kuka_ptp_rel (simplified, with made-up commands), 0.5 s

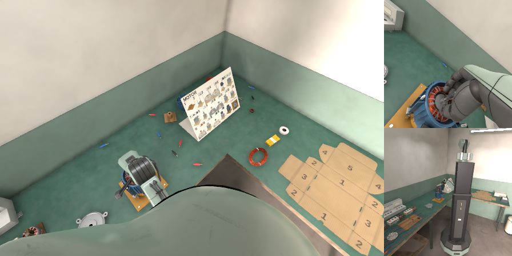R joints -56 -8 131 4 -84 -5, 281 361 185, 2 2 -100, 46 89 3, 34, tips 19 30 148, 31 83 150, 8 83 150, -13 49 78. Torso joints 753. Base. Head 19 54. Camera 99 24 923, 55 19 -81, 33 -94 0

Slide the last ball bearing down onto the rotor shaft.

PTP_REL {A1 -0.01, A2 3.69, A3 4.94, A4 -0.02, A5 -8.61, A6 0.56}
GRIP(35.9)
SET_ring({ring_x 0.1, ring_y 0.1, ring_z 1.2})
